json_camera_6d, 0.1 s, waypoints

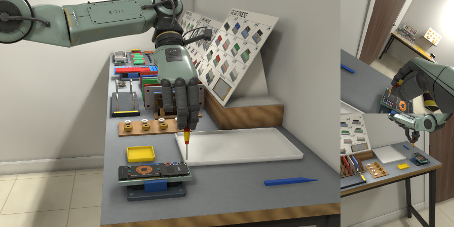R 34 15 755, 7 96 27, 9 27 -96, 1, tips 21 45 149, 31 67 150, 8 63 150, -14 51 69. Base. Camera 425, 0 -94 -35
{"arm": {"position": [0.034, 0.015, 0.755], "rotation": [0.994, -0.087, 0.071, 0.092, 0.265, -0.960], "gripper": 0.001, "thumb": [0.021, 0.045, 0.149], "index": [0.031, 0.067, 0.150], "middle": [0.008, 0.063, 0.150], "ring": [-0.014, 0.051, 0.069]}, "base": [0.000, 0.000, 0.000]}

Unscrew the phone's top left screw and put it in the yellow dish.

{"arm": {"position": [0.036, 0.017, 0.755], "rotation": [0.983, 0.018, -0.181, -0.179, 0.266, -0.947], "gripper": 0.000, "thumb": [0.022, 0.050, 0.147], "index": [0.029, 0.061, 0.148], "middle": [0.008, 0.063, 0.150], "ring": [-0.014, 0.051, 0.070]}, "base": [0.000, 0.000, 0.000]}
